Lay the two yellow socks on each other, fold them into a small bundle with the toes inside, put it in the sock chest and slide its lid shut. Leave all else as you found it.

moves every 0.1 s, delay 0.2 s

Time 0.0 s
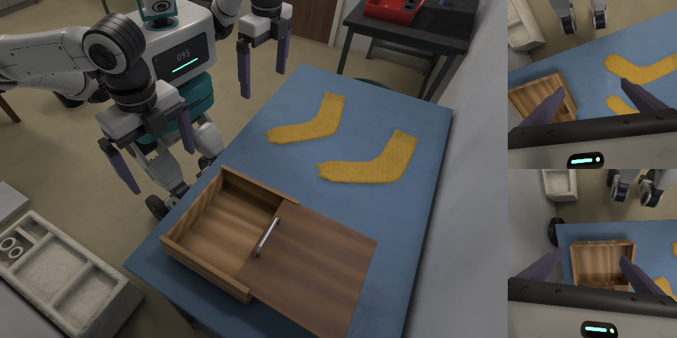C551 R453614344500600500566500575128e383566363 L506607408500600500566500575128e504554482

hold
R500498500 L500498500
R500491500e500491500 L500491500e500491500
R500483500e500482500 L500483500e500482500
R500477500e500478500 L500478500e500479500
R500474500e501478501 L500475500e499480499
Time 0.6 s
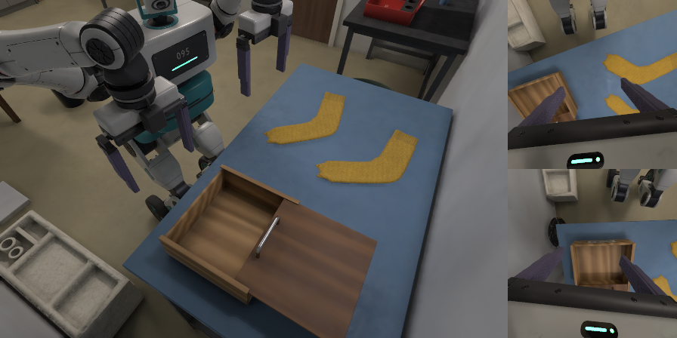C551 R453610344500600500566500575128e383562363 L506602408500600500566500575128e504550482

R500477500e501479500 L500477500e499480499
R500481500e500480500 L500480500e500480500
R500481500e500480500 L500480500e500480500
R500480500e500480500 L500480500e500480500
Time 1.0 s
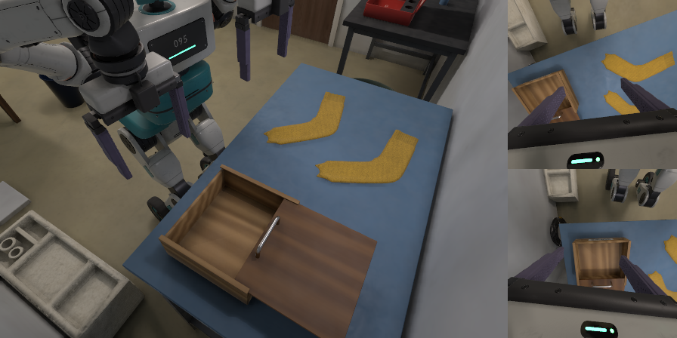C551 R453600344500600500566500575128e383553363 L506592408500600500566500575128e503540481

R500481500e500481499 L500482500e500480500
R500487500e498483498 L500487500e502481502
Re498491499
hold
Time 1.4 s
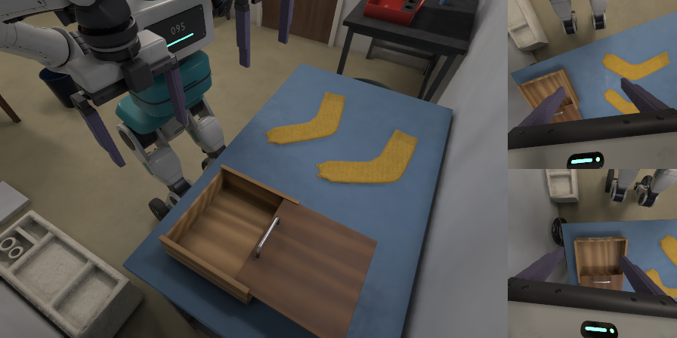C551 R453592344500600500566500575128e383546363 L506585408500600500566500575128e503534481

hold
hold
hold
B500500501
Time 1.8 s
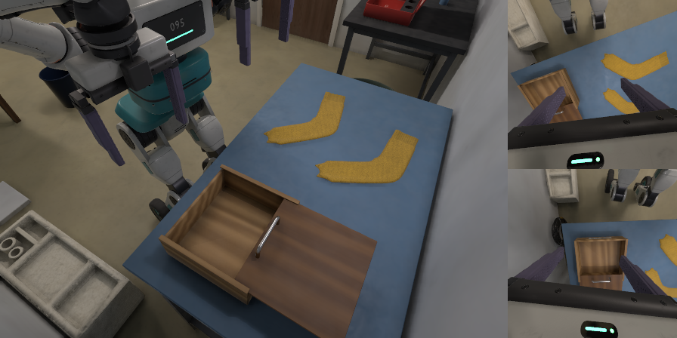C551 R453592344500600500566500575128e383544363 L506584408500600500566500575128e504531482

B500500508
B500500521
R501500501 B500500535
R502500501 L501500501 B500500547
L501500501 B500500557
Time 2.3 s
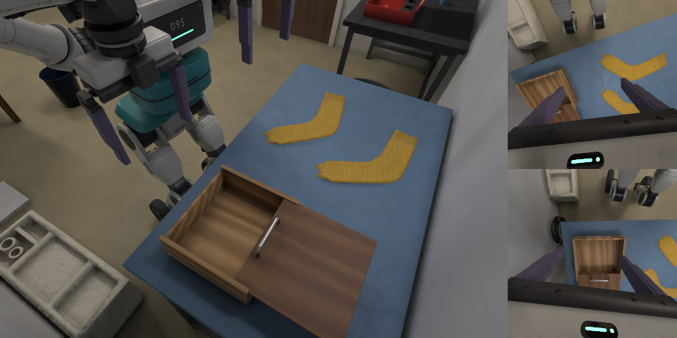C551 R458592345500600500563500578128e390544361 L509584412500600500563500578128e503531487

B500500565
L500500501 B500500570
L500500501 B500500571
B500500570
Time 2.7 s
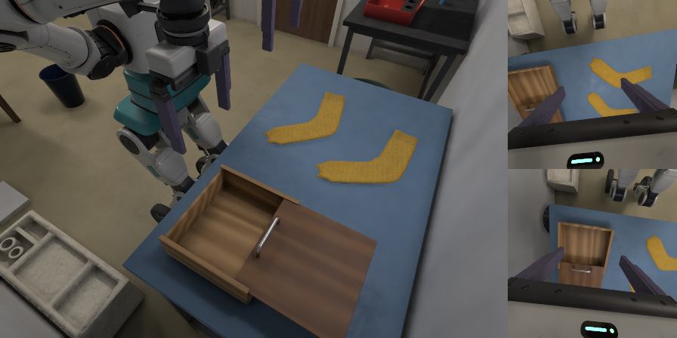C551 R482592355500600500547500588128e413544357 L519584430500600500547500588128e500531504

B500500567
B500500560
B500500551
B500500540
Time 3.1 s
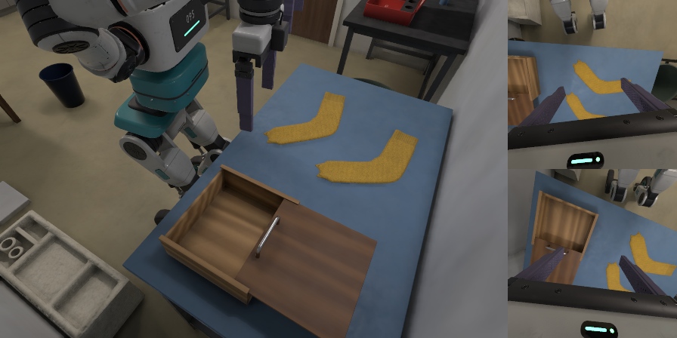C551 R507592371500600500528500596128e438544359 L527584452500600500527500596128e492531520

B500500528
L500500499 B500500514
R499500499 L500500498 B505500503
B517500499
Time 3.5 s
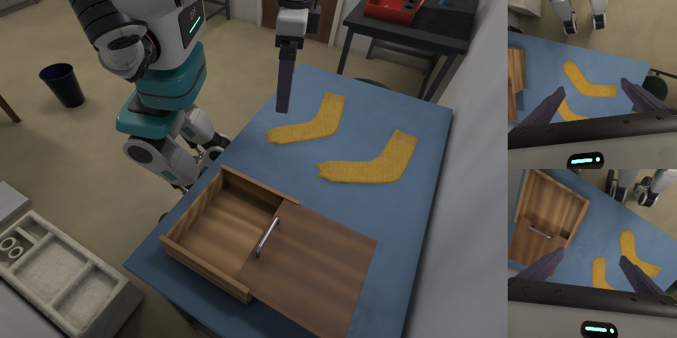C551 R518592382500600500517500599128e448544361 L529584465500600500517500599128e488531526

B533500500
B546500501
B552500501
B550500500
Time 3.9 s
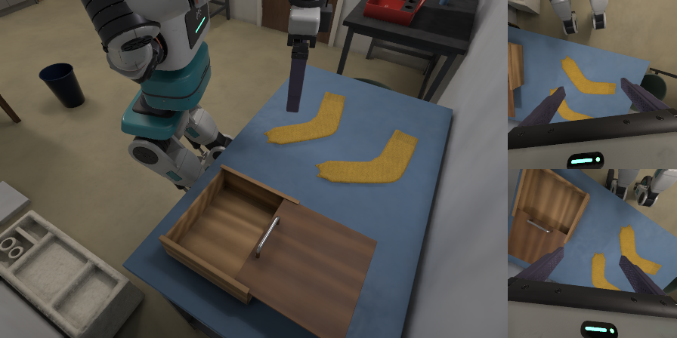C551 R527591380500600500517500599128e461544358 L538584462500600500517500599128e501531524

B543500500
L498499500 B530500500
B513500500
B501500494
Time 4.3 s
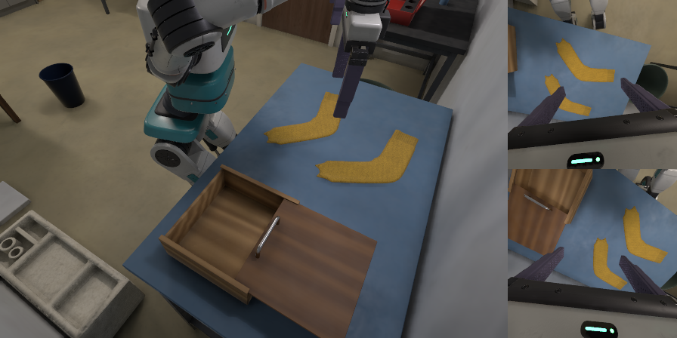C551 R549592376500600500517500599128e480544355 L560585459500600500516500599128e520531520

B498500480
R499499499 B499500463
B500500449
R499501498 L500500498 B500500440
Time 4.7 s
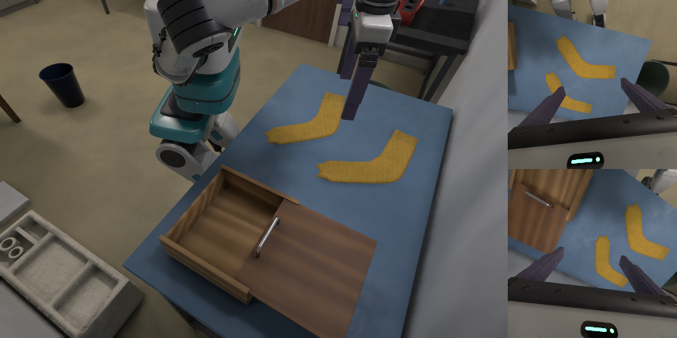C551 R547591374500600500519500598128e477544354 L560584456500600500519500598128e522531518

B500500435
B501500435
B501500440
B500500449
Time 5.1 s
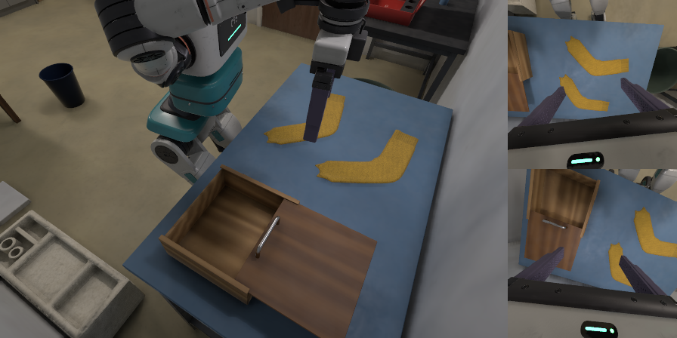C551 R525592356500600500539500592128e449544351 L555584434500600500539500592128e530531501

R500499501 L500500501 B500500461
B500500476
R502500501
L502500501
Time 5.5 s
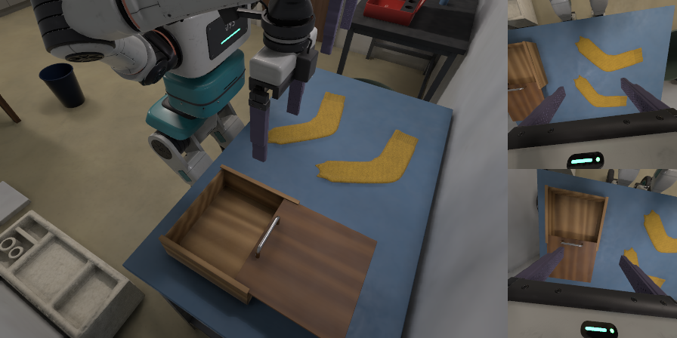C551 R507592346500600500552500586128e435544353 L549584419500600500552500586128e534531491

hold
hold
hold
R511513508500506500491 L516515501499500499491
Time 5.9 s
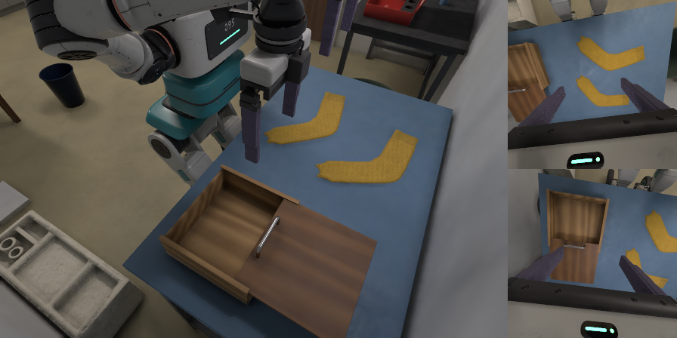C551 R507592346500600500552500585128e435544353 L549584419500600500552500585128e534531491

R522527517500512500482 L532529501498501497482
R526532520500513500500 L539535501498501497500
R524531519500513500473 L537534501498501497473e516511505
R524530519500514500500e522510497 L535533502498501496500e516511506
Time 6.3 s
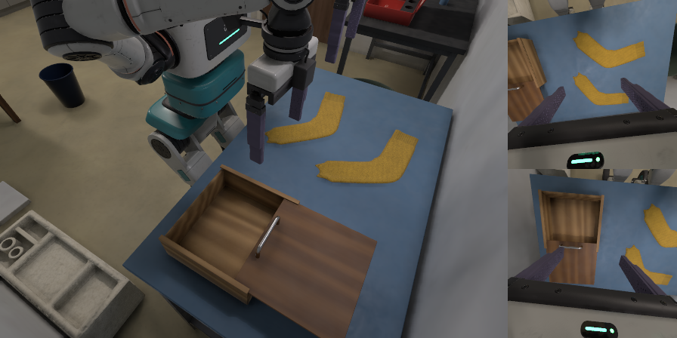C551 R514599351500600500562500579128e441544353 L558593419503600498553500585128e540535493

R525530519500514499491e523512496 L536533501498501496491e522518507
R525531519500513499500e523507502 L537534501498501497500
R524531519500513499491e524504506 L536534501497501496490
R524530519501513499500 L536533501497501496500e520523506
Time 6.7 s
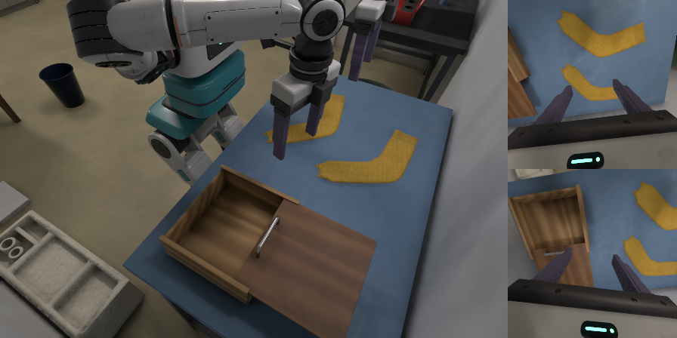C551 R525613359500600500577500564092e451548353 L574608419507600495554500584092e549542495

R524530519501513499491 L536533501498501496491e521526504
R525531519500514500500 L537534501498501496500e516522501
R525531519500514500491 L536533501497501496491e515522501
R524530519500513499500e528514508 L536533501497501497500
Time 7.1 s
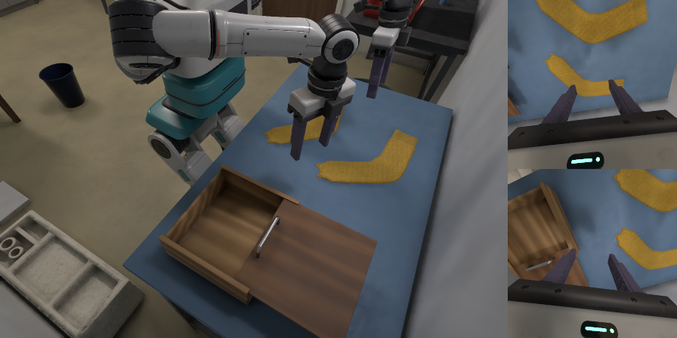C551 R535627368500600500588500547074e464550357 L590623420512599492556500583074e557553496

R524530518500513499491 L536533501498501497491
R524531518500513499500 L536533501498501496500e512527498
R525530519500513499491 L536534501498501496491
R525530520500513499500 L536534501497501496500
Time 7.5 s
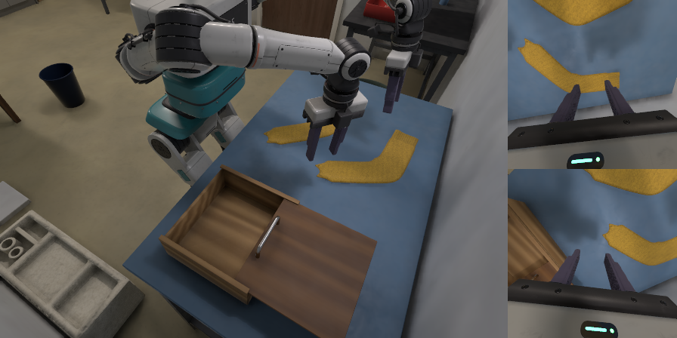C551 R545639375499600500596501529056e474555360 L605636420516598488557501582056e561561495

R524531519500513499491e526524513 L536533500497501496491e507532495
R524530518500514499500e525527514 L536532501498501496500e506535492
R523528517500513499500 L534531501498501496500e502531488
R514517511500507499500 L521519500
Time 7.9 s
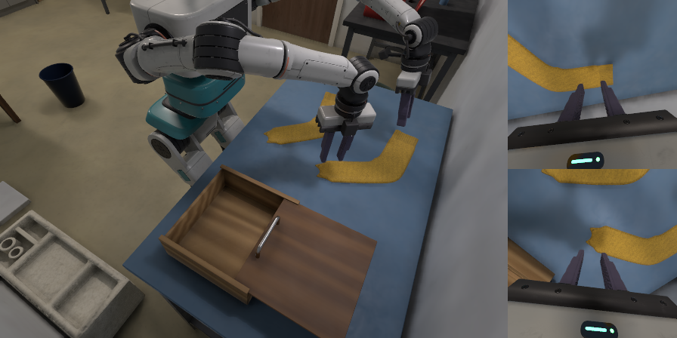C551 R556653384499600500600501509038e486564367 L621651421520597485558501581038e566575493

R504505504
R500499500
hold
R500502500500500500500 L501502500
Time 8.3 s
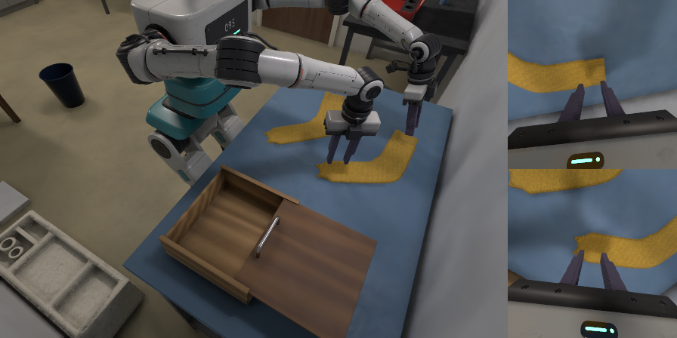C551 R562661389500600500600500497038e493570372 L630660421523596483559500581038e566584489

R500514500 L500514499
R500525500 L499525498
R500526499 L500526499500501500500
R499521500 L500521500
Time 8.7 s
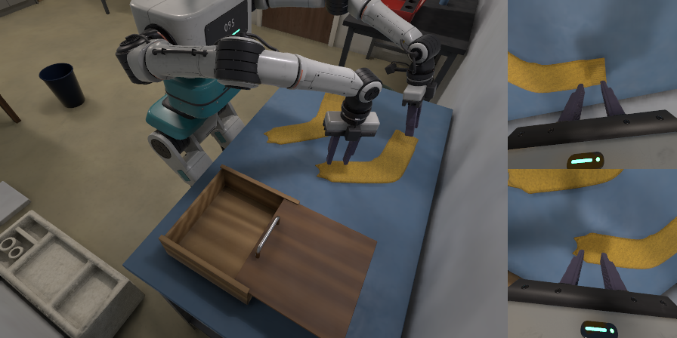C551 R562665389500600500600500497038e494573372 L630664421523596483559500581038e566587488

R499517500 L499516500
R500513500 L500512500
L500507500
R500504500
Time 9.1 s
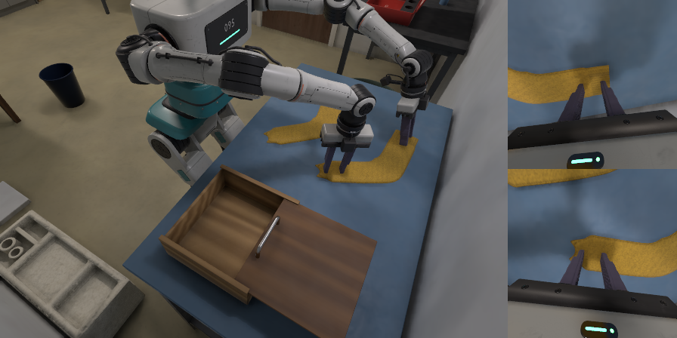C551 R562674389500600500600500497038e495578372 L630673421523596483560500580038e566591487

hold
hold
R500503500500500500490 L500503500500500500490
R501502500500500500490 L499503499500500500490
R503502500500500500490 L498503498500500500490
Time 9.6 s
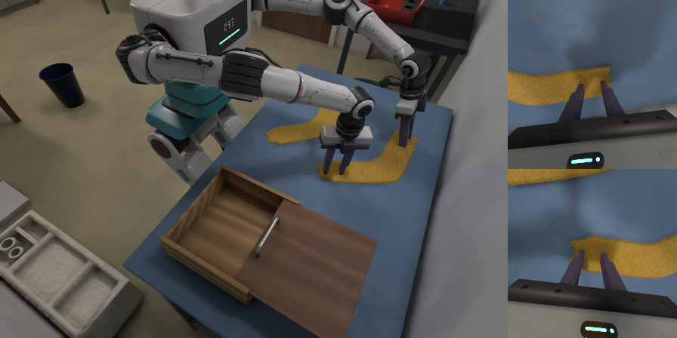C551 R562674389500600500600500497038e495578372 L630673421524595482560500580038e566591488

R505502500 L497503496
R505502500500500500490 L497503496500500501490
R506502501500500500490 L496503496500500501490
R506502500500500500490 L496503496501500500491
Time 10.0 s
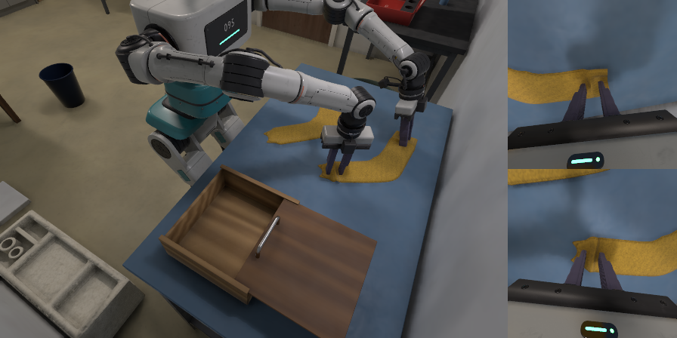C551 R563674389500600500600500497028e496578373 L629673419524595482560500580019e566591487

R505503500 L496503495
R503503500501500500490 L497503496500500501500
R501502500501500500491
R501502500
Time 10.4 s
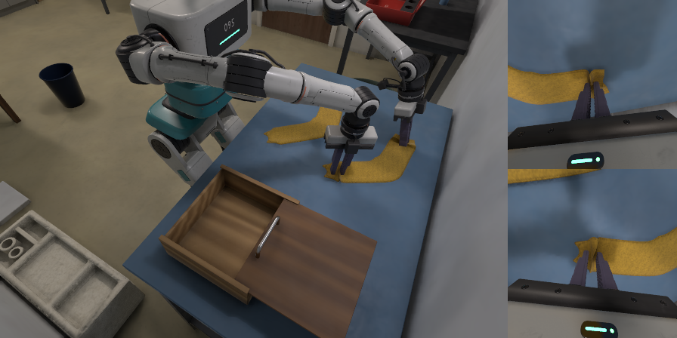C551 R566674389500600500600500497018e497580374 L628673418524595483559499580008e565591486

R501502500500500500491 L499503500500500500495
hold
R500502500500500501495
hold
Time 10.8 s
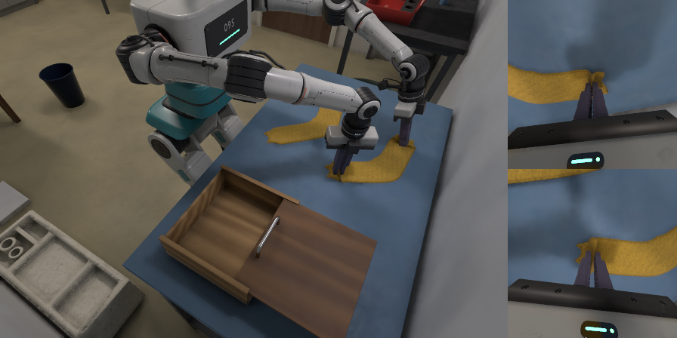C551 R566674389501600500600500496008e497580374 L628673417524595482559500581004e565591486

R500500500 L500500500
R500486500 L499486500
R501470501 L498471500
R498463504 L496462503
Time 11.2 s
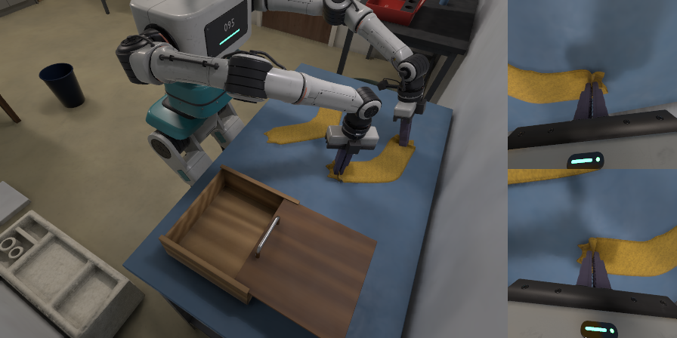C551 R566673389500600500600500496004e497579374 L628673418524596483559500581004e566589487

R495464507 L494464506
R492466510500500500500 L492466510
R491469512 L490469512
R493481508 L493481508
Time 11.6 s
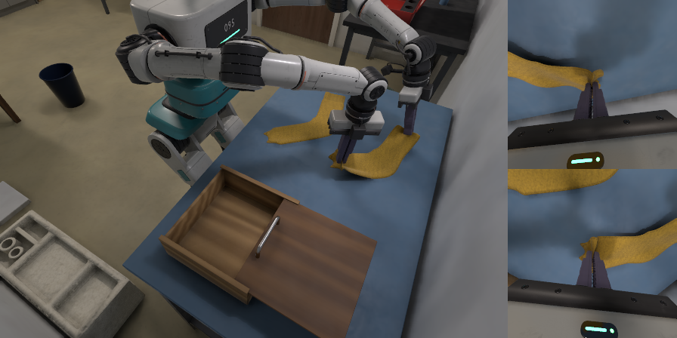C551 R565657391500600500600500496004e493569373 L626657419524595482559500581004e566579493

L498495503
hold
hold
hold
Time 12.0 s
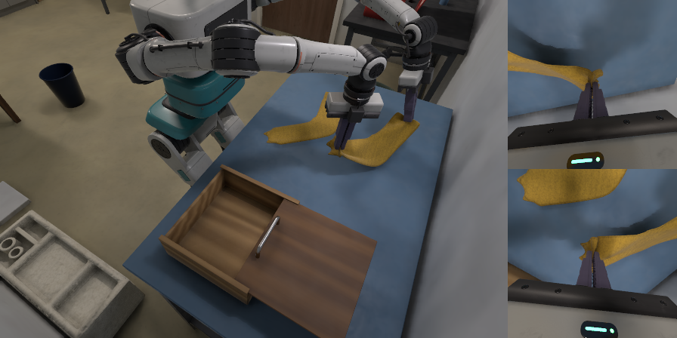C551 R562651393500600500600500496004e492566373 L623650422524595482559500581004e567575496

hold
hold
hold
R491499509500497500500 L487499514500497500500e501486518
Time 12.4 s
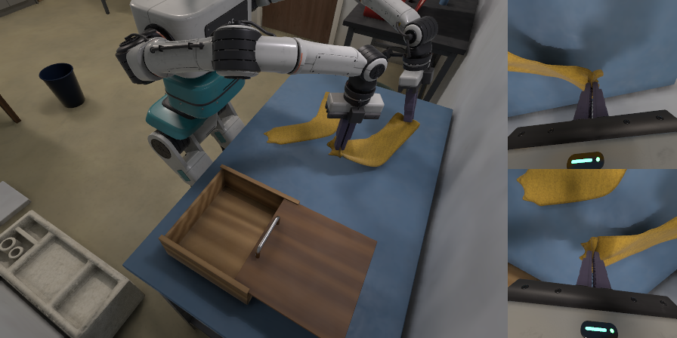C551 R562651394500600500600500496004e492566373 L623650422524595482559500581004e567575496

R482499517500494500500 L474499528500494500500
R478497520500493500500 L470498534500494500500
R479499521500493500500 L470499534500493501500
R479499520500494501500 L470500533501493502500e498494538
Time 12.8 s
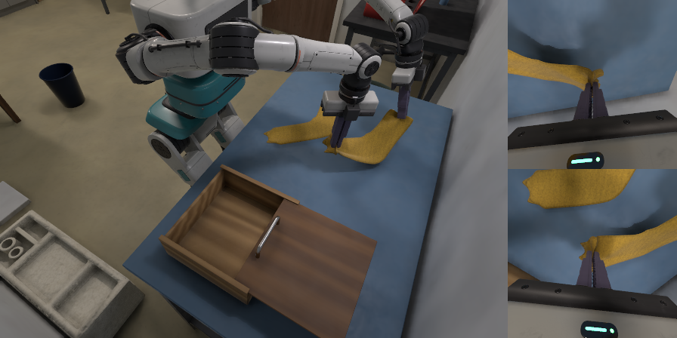C551 R557650398500600500600500502004e489562372 L616650430526595484555500584004e567568509

R479499520500494501500 L470499533501493501500
R479499520500493500500 L471498534500493501500
R479499520500493500500e494489502 L470499534500493501500e495502536
R479498520501493501500e495489503 L470499533501493501500e495505534
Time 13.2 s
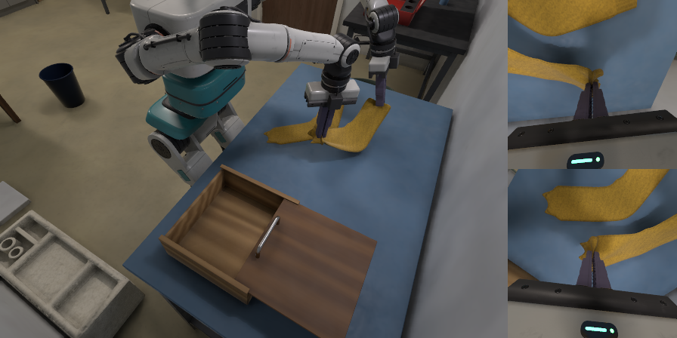C551 R548650408500600500599500512004e486558371 L603649445527595486545500589004e565564526

R480499518501494501500e496493501 L473499531501493501500
R488500511 L484499519
R496500503500499500500 L495500506
hold
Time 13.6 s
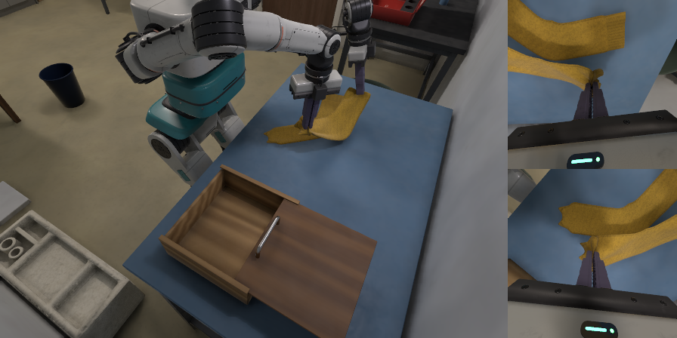C551 R540650415500600500598500521004e485555372 L591649458528595488537501593004e563566538

hold
hold
hold
R493511508 L494511508
